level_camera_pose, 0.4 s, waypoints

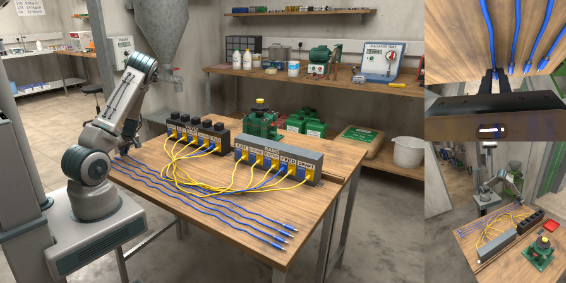R -467 636 1318, -38 87 32, -64 0 -77, 12. Base. Camera 664, -1 41 91, 100 4 0
R383659579462587532436500423012 B500500500

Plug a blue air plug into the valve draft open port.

R398629577481587545408499462000
